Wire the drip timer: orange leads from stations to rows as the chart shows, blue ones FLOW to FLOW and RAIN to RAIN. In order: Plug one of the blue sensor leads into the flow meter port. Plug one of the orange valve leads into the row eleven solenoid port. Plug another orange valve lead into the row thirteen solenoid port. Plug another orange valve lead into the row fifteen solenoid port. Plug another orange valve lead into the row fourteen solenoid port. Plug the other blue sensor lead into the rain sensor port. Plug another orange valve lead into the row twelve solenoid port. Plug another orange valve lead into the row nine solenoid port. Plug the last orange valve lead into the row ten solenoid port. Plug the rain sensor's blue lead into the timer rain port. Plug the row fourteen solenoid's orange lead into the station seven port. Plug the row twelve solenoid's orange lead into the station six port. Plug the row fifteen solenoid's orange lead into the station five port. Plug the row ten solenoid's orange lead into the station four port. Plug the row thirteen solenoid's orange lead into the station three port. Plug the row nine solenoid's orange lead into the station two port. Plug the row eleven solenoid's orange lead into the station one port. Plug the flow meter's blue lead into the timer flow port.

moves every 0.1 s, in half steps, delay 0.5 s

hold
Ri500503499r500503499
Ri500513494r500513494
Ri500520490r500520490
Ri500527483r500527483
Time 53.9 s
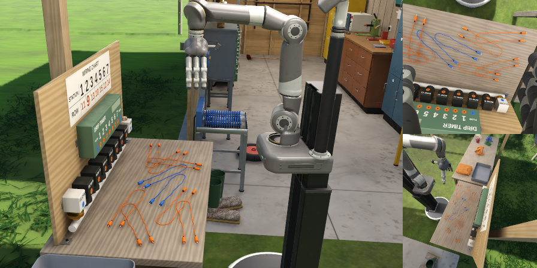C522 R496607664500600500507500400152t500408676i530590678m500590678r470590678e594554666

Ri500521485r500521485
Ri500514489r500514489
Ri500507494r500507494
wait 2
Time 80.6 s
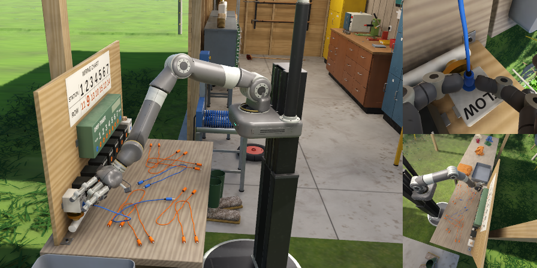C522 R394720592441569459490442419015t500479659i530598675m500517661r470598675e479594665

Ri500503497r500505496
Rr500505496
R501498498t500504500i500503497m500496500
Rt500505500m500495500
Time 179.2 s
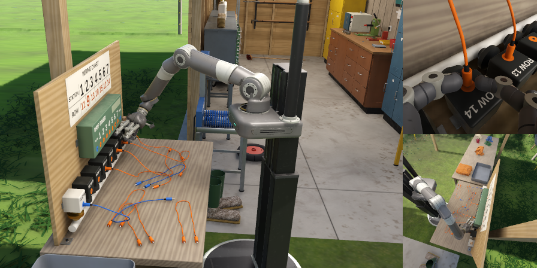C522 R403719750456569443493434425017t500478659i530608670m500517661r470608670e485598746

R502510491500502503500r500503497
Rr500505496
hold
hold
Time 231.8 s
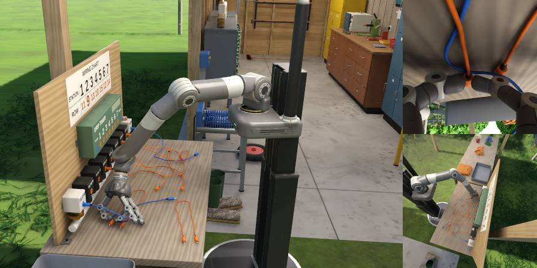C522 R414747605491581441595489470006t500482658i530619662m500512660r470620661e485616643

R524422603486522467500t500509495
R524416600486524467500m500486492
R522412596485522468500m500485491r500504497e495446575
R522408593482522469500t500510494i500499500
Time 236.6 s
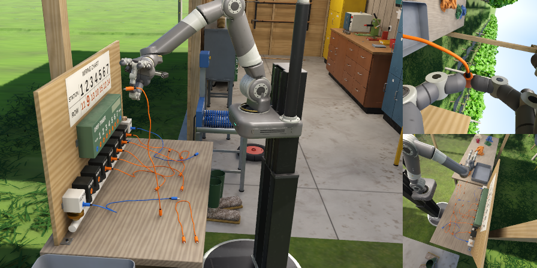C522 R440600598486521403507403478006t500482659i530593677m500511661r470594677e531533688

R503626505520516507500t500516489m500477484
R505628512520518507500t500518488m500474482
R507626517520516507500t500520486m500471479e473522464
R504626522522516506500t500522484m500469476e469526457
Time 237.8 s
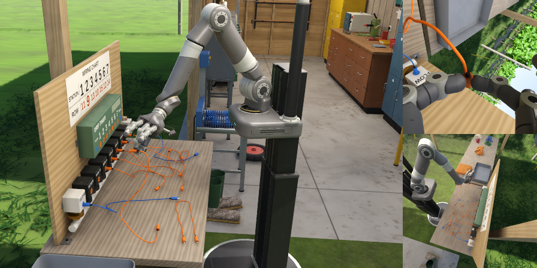C522 R440669603458550424506418443006t500483659i530594676m500511661r470595676e512549668

R443602520519514506500e471588438
R439588513517514504500e478580449
R437566509515510505500e483564464
R434540506510508504500e484548481
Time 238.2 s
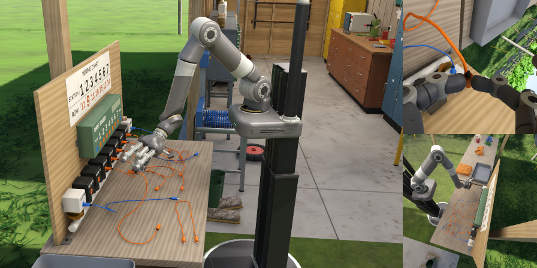C522 R435696611448559439502429430006t500483659i530594676m500511661r470595676e501564656

R441520504e485532495
R453506502e486518504
R472500502e490510505
R487496499t500521485m500470478r500499501e497500503
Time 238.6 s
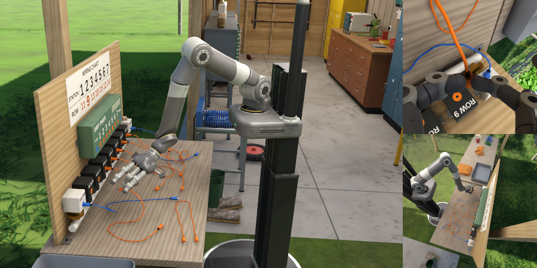C522 R424716615441564451497438421006t500483659i530594676m500511661r470595676e497578647

R497498500t500518487i500497501m500475482r500497501e501500498
R500498500t500515490i500494503m500479487r500493503e501498498
Rt500512492i500495502m500484491r500495502e500500500
Ri500499501m500484490r500499500
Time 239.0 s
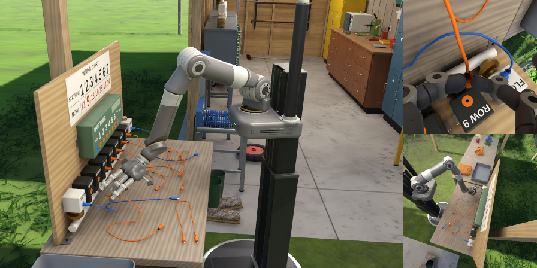C522 R411723616439566456495442419006t500483659i530594676m500511661r470595676e492586645

Ri500503499r500503499
R500498500501500498500
R489496504501502496500
R474490506502502491500i500502499r500502499
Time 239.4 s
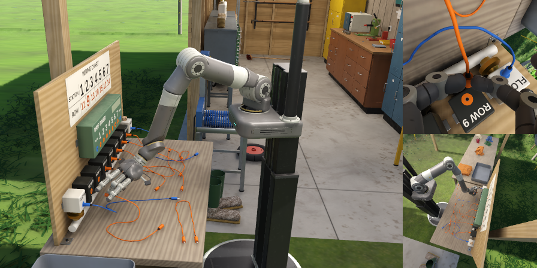C522 R410722616438566456495442419006t500483659i530592677m500511661r470592677e492586645

R461486508501502487500
R454484513499502489500t500513491m500481488
R458490511501502493500t500516489m500477484
R466496505t500514491i500499500m500481487r500499501
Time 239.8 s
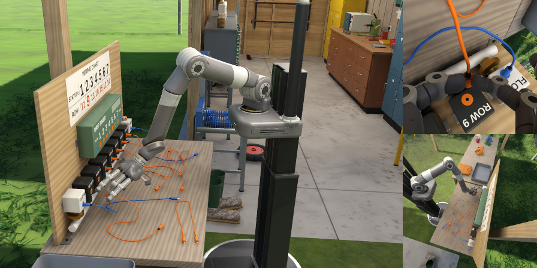C522 R410722616439566457495442419006t500483659i530592677m500512661r470592677e493586645

R476498500498500499500t500511492m500484490
R484500500r500499500
R490500502i500501500
Rt500513491m500480487r500501499
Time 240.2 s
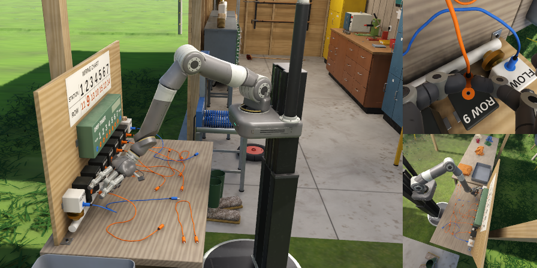C522 R402720618443571458489443418006t500483659i530594677m500512661r470594676e489584653

R493500502t500516489i500501500m500477484
R492500503t500518488i500501500m500474481
R492498503t500520486m500471478r500501500
R490498502t500521484m500468475
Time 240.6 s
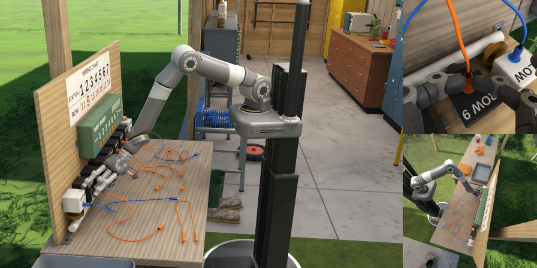C522 R397720618444571458488443419006t500483659i530593677m500512661r470593677e486586657

R487500502t500522484m500467474
hold
hold
R493500502500500500500t500514491m500478486
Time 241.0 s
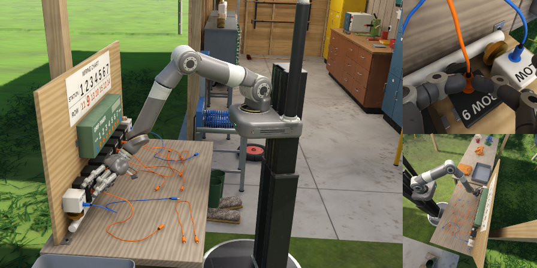C522 R397720618444571458488443419006t500483659i530594676m500512661r470594676e486586657

R497500500t500503498m500496498
R498500499t500499500m500501500
Rt500497500m500503500
Rt500496500m500504500
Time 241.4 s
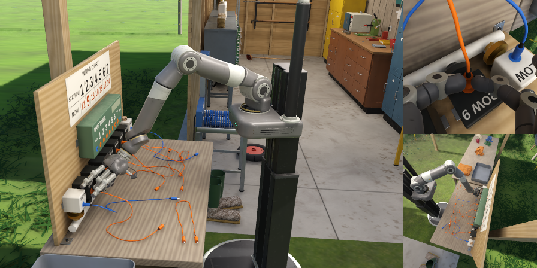C522 R396720618444572458488443419006t500483659i530595676m500512661r470595676e485586657

Rt500495500i500502499m500505500r500502499
R506500500500500503500t500499500i500515492r500515492
R508502499502498507500i500522487r500520489
R513504498502498510500i500522486m500501499r500520488
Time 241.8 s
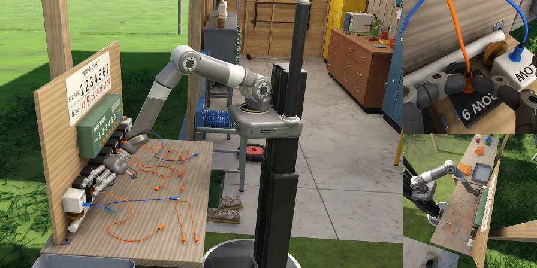C522 R396720618444572458488443418006t500483659i530595676m500512661r470595676e485586657

R513506498501498511500i500514490r500515489
R508508497502498510500t500501499i500508493r500510492
R504510495i500505496
R501508496500500503500i500504497r500505496
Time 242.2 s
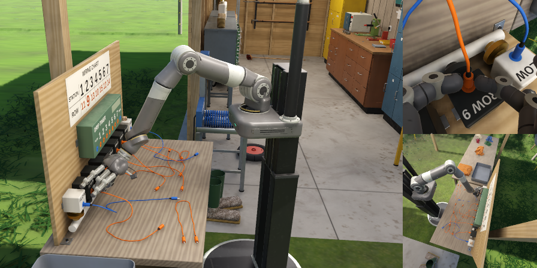C522 R397720618443571458489443418015t500479658i530603672m500517661r470603672e486586655

Rr500503497
hold
Rr500503497
Rt500504500m500496500r500503497
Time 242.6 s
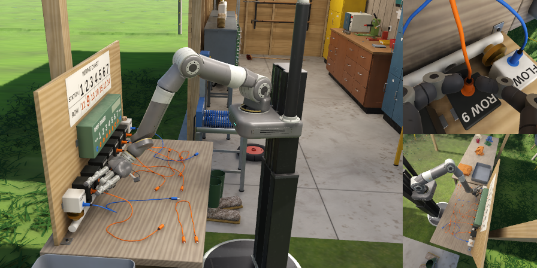C522 R398721618439568458494444418015t500480658i530621660m500517660r470620662e488588651

Rt500505500m500495500
Rm500495500
Rt500504500m500495500
Rt500499500m500495500
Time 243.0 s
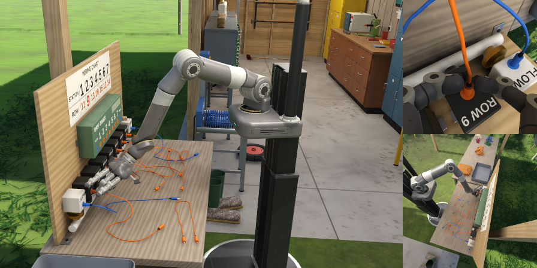C522 R399722617439567458495444418014t500480658i530625657m500518660r470622660e489589649

Rt500499500m500499500
Rt500508495i500496503m500487492r500501499
Rt500517490i500493506m500476483r500498502
Rt500522485i500493506m500468474r500494504
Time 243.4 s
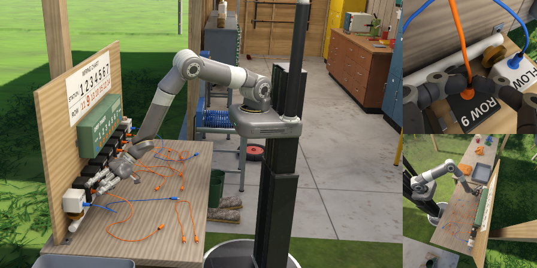C522 R399722617439567458495444418005t500484658i530625657m500513660r470621660e489589649

Rt500522486i500492506m500469475r500493506
Rt500518488i500492506m500473480r500492506
R493496502t500515491i500492505m500477485r500492505
R486494504t500512493i500492505m500482489r500492505
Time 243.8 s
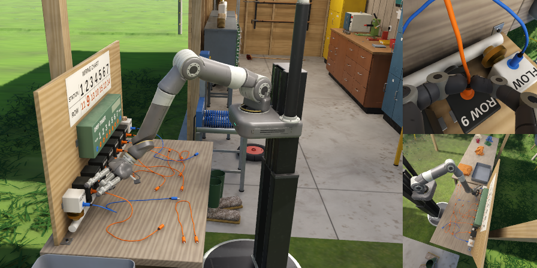C522 R399722617439567458495444418002t500485658i530622659m500510660r470620661e489589649

R480494504t500514492i500492505m500479486r500492505
R474492506t500516490i500492505m500476483r500492505
R472494508t500518488i500492505m500473480r500494503
R469490508t500520487i500491504m500470478r500497501
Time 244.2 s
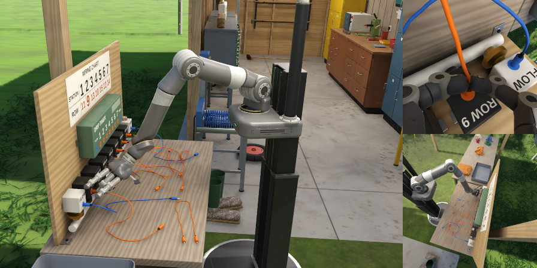C522 R399722617439567458495444418000t500486657i530612667m500509659r470610668e488589650

R469490508t500521486i500493503m500469476r500499500
R468490509i500495502m500469477r500497501
Rr500496502
R471490509
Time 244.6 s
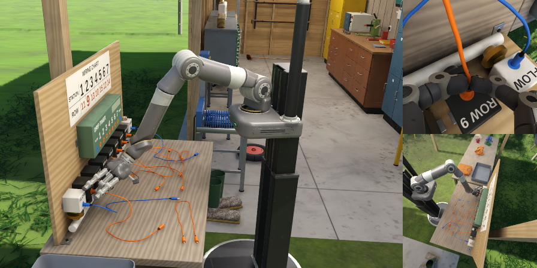C522 R397722617440567458495444417000t500486657i530603672m500509659r470602674e488589651

hold
R475492507t500519488i500501500m500471479r500497501
R487496502500500500500t500511493i500510495m500482488r500505497
R497500500t500498499i500517491m500501498r500519488
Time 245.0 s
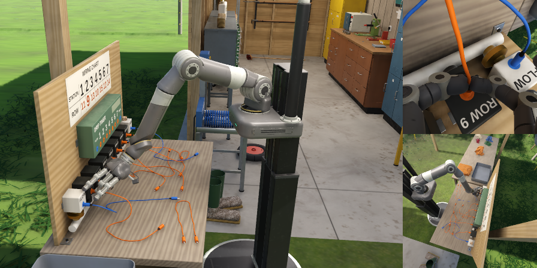C522 R397722617440567457495444417000t500487656i530595676m500509658r470599674e487590651

R497500500t500490502i500524484m500512502r500516490
Rt500489502i500519487m500514502r500516489
R500500500t500490503i500513490m500513503r500512491
R506500500t500495501i500506495m500505501
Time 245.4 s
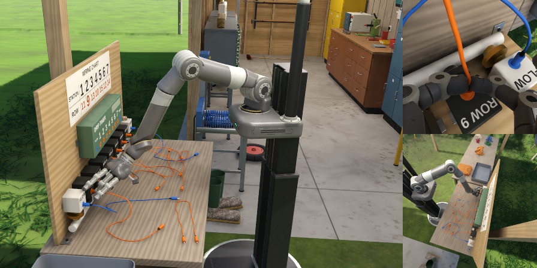C522 R397722617439567458495444418000t500487656i530596676m500509658r470599674e487590651

R507492504t500499500m500500501
R508486509m500498500
R509480514t500501500
R512478513
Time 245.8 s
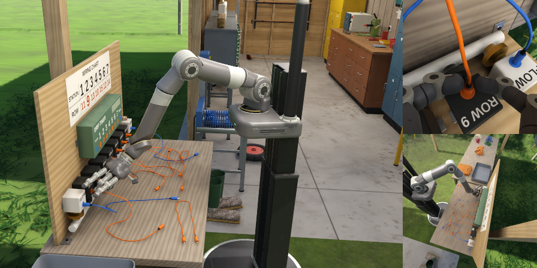C522 R396722617439567458495444418021t500477658i530622659m500521660r470621660e487590651

R522478508
R533474502
R552464498
R566452494
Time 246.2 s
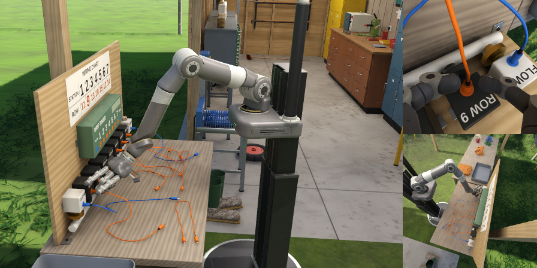C522 R398720618439567458495444418023t500476658i530624657m500522660r470624658e488588651

R575450493e553440485
R577460490503494503500e552452479
R579486482509480511500
R582512473511466518500
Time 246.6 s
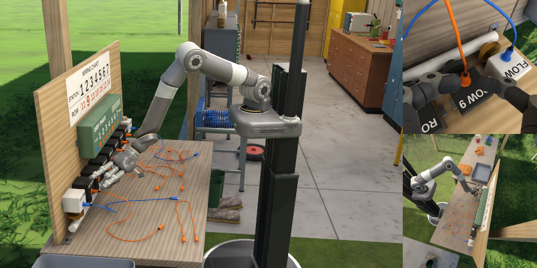C522 R404714619439567458495444418022t500476658i530624657m500521660r470623658e491582652

R580528469511458520500
R576534468510454522500
R576536468509452521500
R573534468508452518500
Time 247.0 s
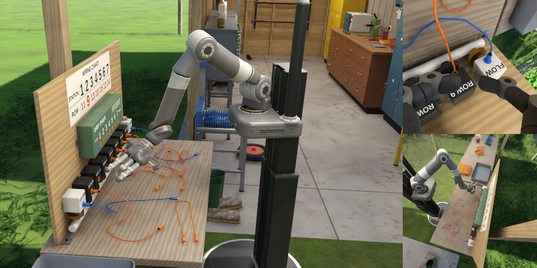C522 R423705617440566455503446416022t500476658i530624657m500521660r470623658e504569647

R570532468508450515500
R567530471508450512500e498534477
R565530471509450511500
R564530468511448509500
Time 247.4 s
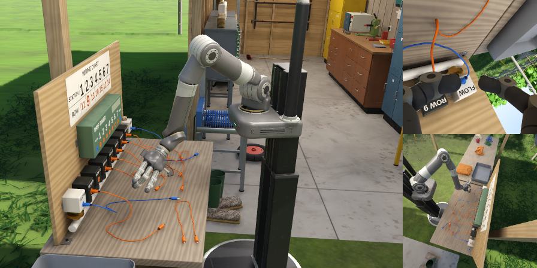C522 R438711610446562443535455418022t500476658i530625657m500521660r470623658e505573641

R563528470512448508500
R562528471512450508500
R560526470513452506500
R560526470516452506500e540516460
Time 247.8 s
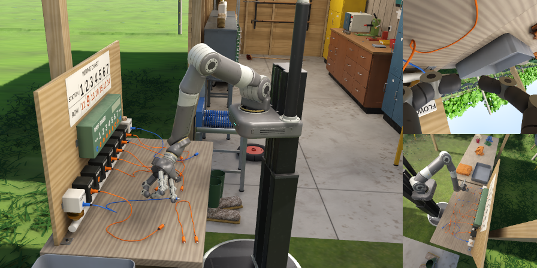C522 R454718603463561430568466435022t500476658i530624657m500521660r470623658e504581636

R560526470518452507500e549516455
R559524469518452510500
R553520472518456510500
R547518477516464509500
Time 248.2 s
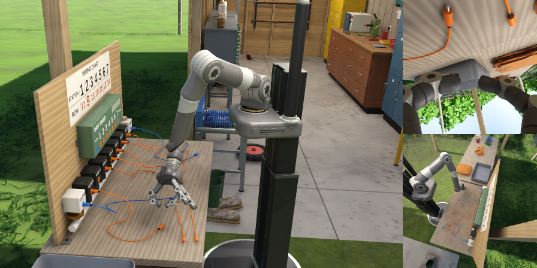C522 R469724597487566426590476463022t500476658i530624657m500521660r470623658e507586630

R534514482513474506500
R519508490509484505500
R508502497503492503500
R501500498502498501500
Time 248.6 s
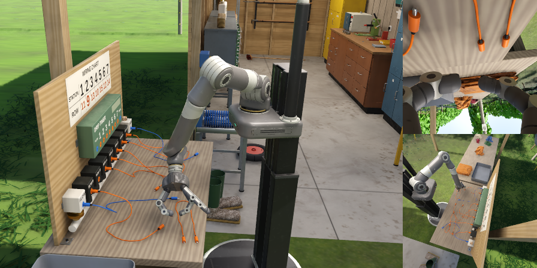C522 R482730590509574434599485496022t500476658i530624657m500521660r470623658e516590621

hold
hold
R501510493
R501524487
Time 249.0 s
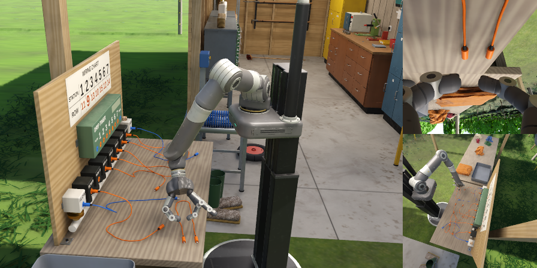C522 R489733587516580443599490513022t500476658i530624657m500521660r470623658e525591616

R503542481e499540486
R504552477498498499500e497550485
R503550481
R501542490
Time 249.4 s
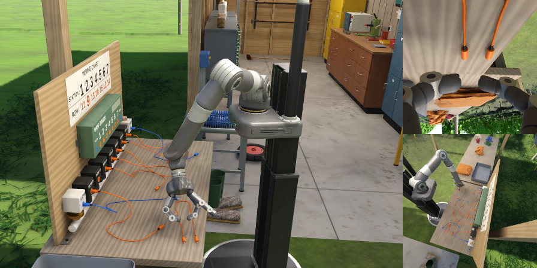C522 R489733587516581443599490513022t500476658i530624657m500521660r470623658e525591616

R498534496
R501528498
R502516501
hold
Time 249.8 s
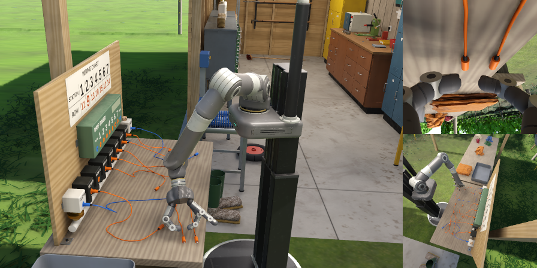C522 R489742582517580443598489514022t500476658i530624657m500521660r470623658e525599613

hold
Rt500504501m500495500
hold
Rt500504500m500495500
